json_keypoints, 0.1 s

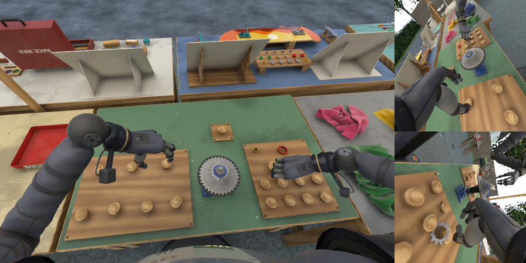R 370 -336 68, 47 21 -86, -29 95 7, 8, tips 17 30 107, 18 63 108, 6 43 74, -10 40 66, -21 39 59. L 367 99 223, 0 0 -100, -29 96 0, 60, tips 15 -9 124, 24 -84 125, 6 -84 125, -10 -41 66, -21 -39 60. Base. Head -5 55. Camera 122 -6 720, 57 -5 -82, -8 -100 0
{"right": {"points": [313.6, -360.9, 171.6, 373.8, -349.3, 67.5, 365.6, -322.9, 69.4], "thumb": [17.4, 30.4, 106.7], "index": [17.7, 63.0, 107.8], "middle": [6.1, 43.1, 73.9], "ring": [-10.1, 40.0, 65.9], "little": [-21.4, 38.5, 59.2]}, "left": {"points": [366.8, 98.3, 343.4, 355.6, 136.9, 223.6, 378.3, 60.5, 223.3], "thumb": [14.7, -9.4, 124.4], "index": [23.5, -84.3, 125.4], "middle": [5.9, -83.9, 125.5], "ring": [-9.5, -40.7, 66.2], "little": [-21.2, -39.0, 59.8]}, "base": [0.0, 0.0, 0.000], "head": [-0.079, 0.960]}

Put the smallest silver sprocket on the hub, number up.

{"right": {"points": [300.0, -370.7, 157.0, 369.4, -352.4, 59.9, 360.0, -327.9, 61.4], "thumb": [17.4, 30.6, 105.7], "index": [18.0, 60.3, 106.7], "middle": [6.0, 43.3, 73.9], "ring": [-10.2, 40.3, 65.4], "little": [-21.2, 38.9, 59.1]}, "left": {"points": [366.8, 98.2, 343.4, 355.5, 137.1, 223.6, 378.4, 60.3, 223.3], "thumb": [14.8, -9.4, 124.4], "index": [23.5, -83.9, 125.4], "middle": [5.9, -84.1, 125.5], "little": [-21.0, -38.9, 59.9]}}
